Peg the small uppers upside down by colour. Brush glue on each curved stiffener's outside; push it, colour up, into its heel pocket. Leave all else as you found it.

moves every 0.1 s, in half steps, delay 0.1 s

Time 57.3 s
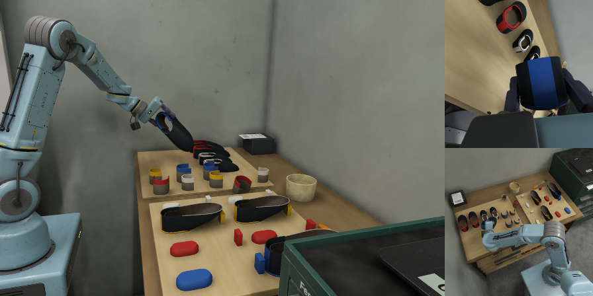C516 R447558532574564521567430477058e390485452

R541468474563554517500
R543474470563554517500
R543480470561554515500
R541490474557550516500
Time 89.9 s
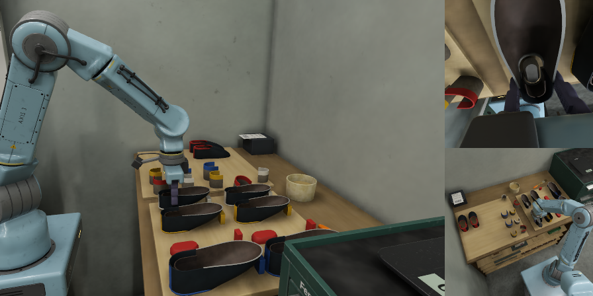C516 R468588442501600501526500404046e412489406

R500516500
R500508500
hold
hold
R500500500500500500500
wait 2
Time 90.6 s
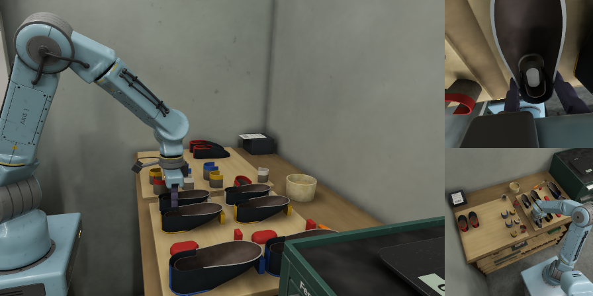C516 R468589442501600500526500404046e412489406

hold
R500500500500500500514
hold
hold
hold
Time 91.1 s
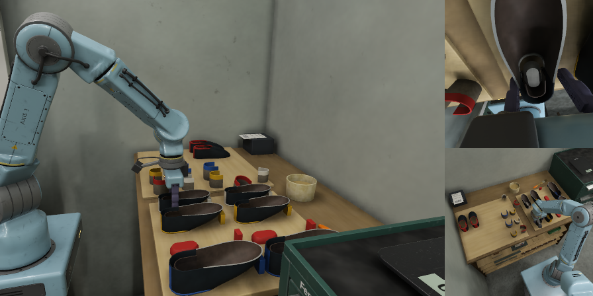C516 R468589442501600500526500404060e412489406

hold
hold
R500484504
R498466506
R498450504
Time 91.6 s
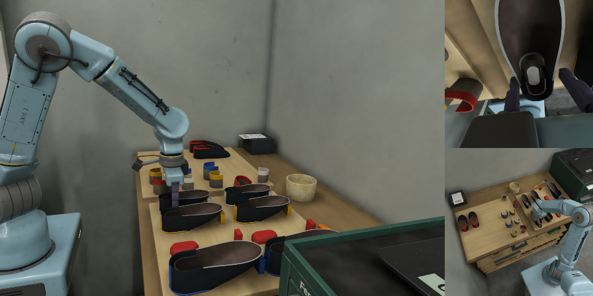C516 R467586443501600500526500404060e410488407

R500446504500500500505
R503464520502500496500
R506490540506500490500
R511502570507498480500
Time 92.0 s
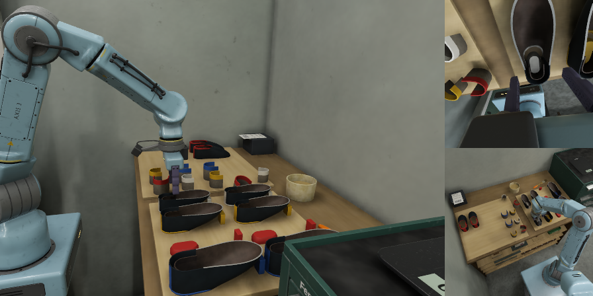C516 R468578447505600502526501404065e405486410

R514500597509498472500
R515494615511496466500
R517490619510492464500e504498548
R517488617506480462500
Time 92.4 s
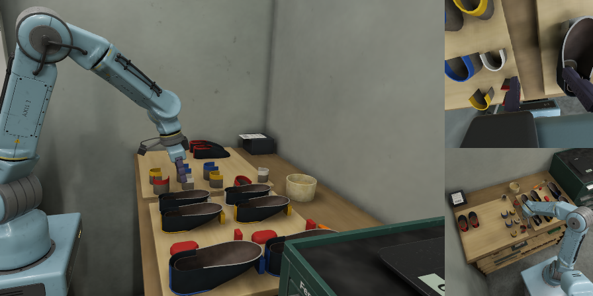C516 R471577471528595509530500405065e406485419

R517490611498464462500
R514492603486448463500
R514494595478436461500
R514496585470430461500
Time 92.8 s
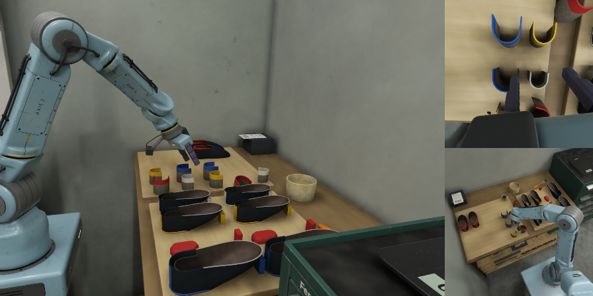C516 R474576491547587516555485418065e408486428

R511498576462430464500
R511500568458432464500
R511500564456434464500
R509500562454436464500
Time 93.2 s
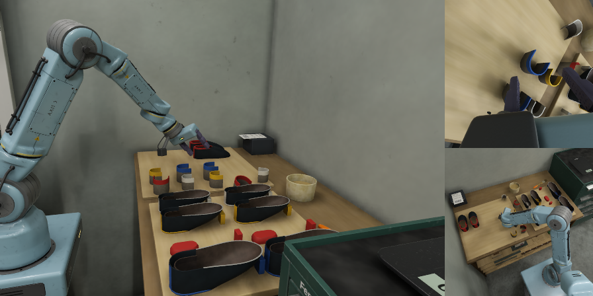C516 R476576509561576521578445471065e412489441

R509502562452436466500
R507504560449438468500
R507506562447440470500e518522543
R507506562445442470500e518524545
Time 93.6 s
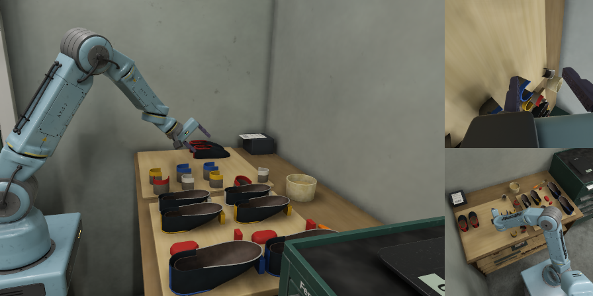C516 R478577523568569524561428532065e415493450

R509506562443444470500e512524548
R507506562441444473500
R505508562439444475500
R505508562437444477500e487522563
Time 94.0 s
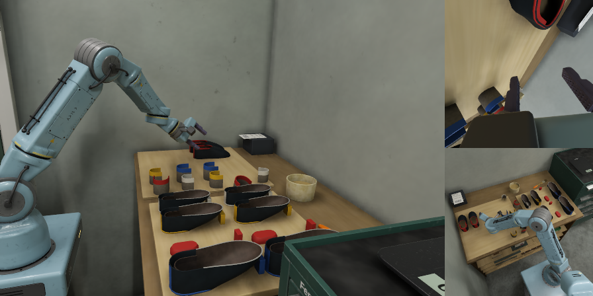C516 R479578535572565524528441576065e417498458

R505510560437446479500e467520571
R505506558439450481500e473522565
R504506554445454482500e490526548
R504506538459464486500
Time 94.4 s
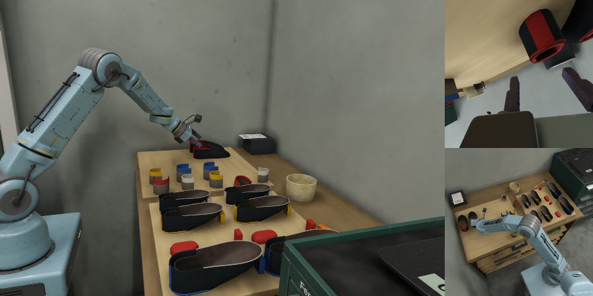C516 R480580548573565523486481597065e413503473

R501504526472476491500
R503498512486488495500
hold
hold
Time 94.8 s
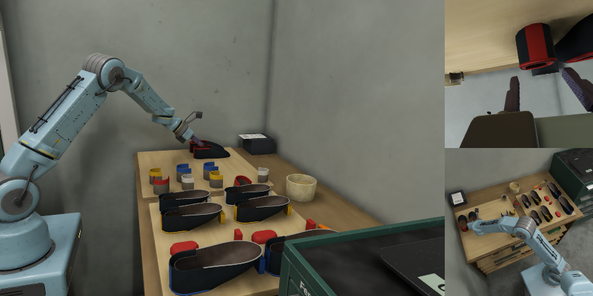C516 R481580553573564523470500595065e413506477

hold
hold
R508528504
R514554507
R512558509500498500500
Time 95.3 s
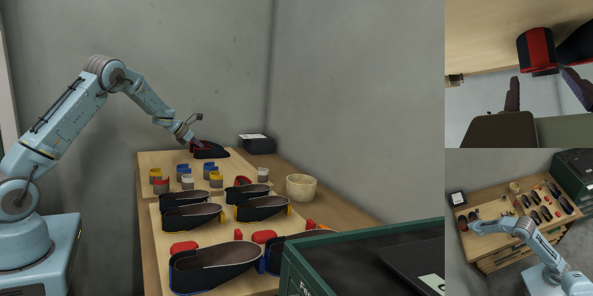C516 R482585553573564523471500596065e414507478

R506540510
R502522506
hold
hold
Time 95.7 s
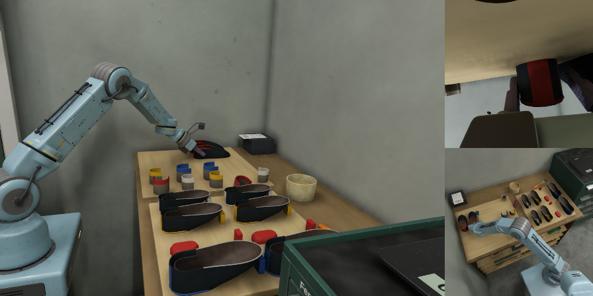C516 R483592555573564523470500595065e416512482

R502500500500500500487
hold
hold
hold
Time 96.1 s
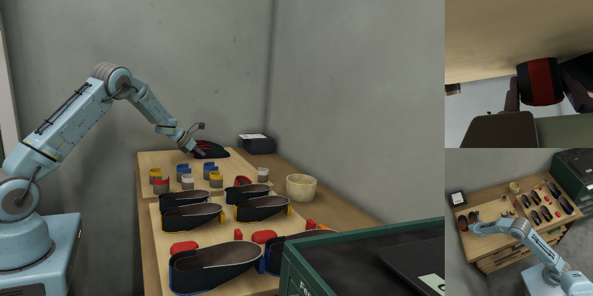C516 R484592555573564523470500595054e416513482

R498500500500500500497
hold
R500500500
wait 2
R500484500
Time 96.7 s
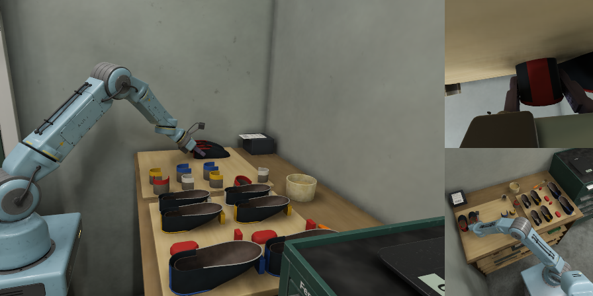C516 R483592555573564523470500595054e416512482

R500466498502502502500
R502448494510510504500
R508440490522520507500
R511442483537532512500
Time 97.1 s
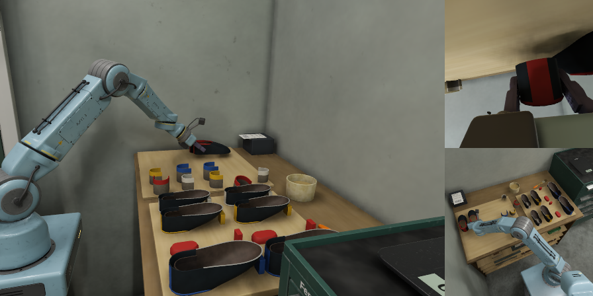C516 R484585554573564523473497596054e415510480

R515452477551544516500
R517460475559552517500
R517464475561554517500
R521468477561556517500e505488476
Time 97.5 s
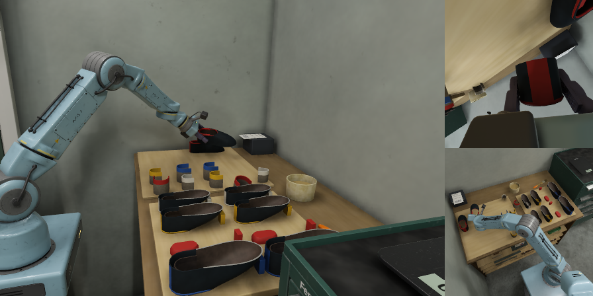C516 R487573549573564523510456589054e414503472

R521472479563556519500
R521474481563556519500
R519472485561556517500
R523474487563556517500
